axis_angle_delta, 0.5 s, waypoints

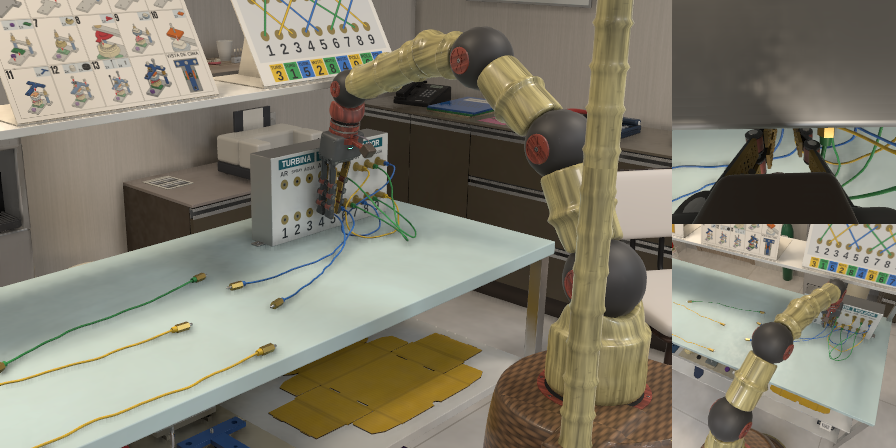R 769 -193 889, 19 -1 -98, -4 -100 0, 23. Base. Camera -499 1280 1467, 62 -73 -30, -76 -65 0

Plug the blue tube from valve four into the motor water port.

position: -1.4 0.5 2.5; rotation: 0.04 0.09 0.99 1.0
